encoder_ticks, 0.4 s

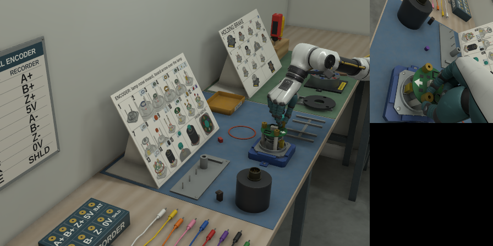R joints 8 36 105 44 -74 -9, 473 -363 110, 0 0 -100, 95 33 0, 3, tips 14 34 123, 16 61 125, 7 44 68, -10 40 61, -21 40 54. Torso joints 453. Base. Camera 1257 755 797, -33 -82 -46, -93 37 0
2134,2461,3247,2552,1211,1943,3,14,34,123,16,61,125,7,44,68,-10,40,61,-21,40,54,453,0,0,2048

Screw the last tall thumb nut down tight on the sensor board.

2157,2243,3256,2029,1096,2404,0,17,47,119,18,45,120,7,44,64,-10,41,58,-21,41,52,453,0,0,2048
